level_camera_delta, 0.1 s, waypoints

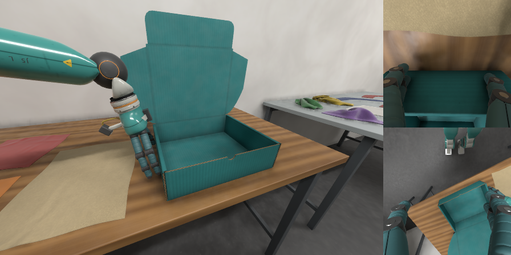R 161 -104 131, 0 100 0, -100 0 9, 126, tips 0 -75 146, 12 74 147, -12 74 147. L -117 232 313, 25 97 6, -27 1 96, 126, tips 0 75 145, 12 -74 147, -12 -74 147. Base. Head 5 25. Camera 1072, 0 42 91, 100 0 0

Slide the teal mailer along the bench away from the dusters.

R500500500500500500500 L507500502500500501500 E503498
